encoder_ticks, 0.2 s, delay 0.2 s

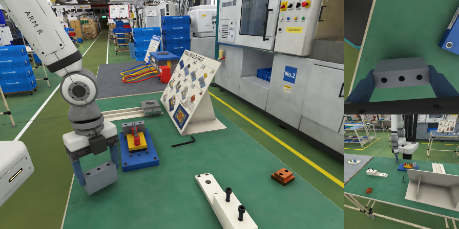R joints -19 22 138 0 20 -114, 389 116 62, 0 0 -100, 73 68 0, 80. Torso joints 512. Base. Camera 598 -315 405, -4 91 -40, 100 2 -4
1827,2297,3615,2049,2279,753,80,512,0,0,2048

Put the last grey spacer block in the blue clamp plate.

1793,2324,3444,2048,2419,958,70,512,0,0,2048
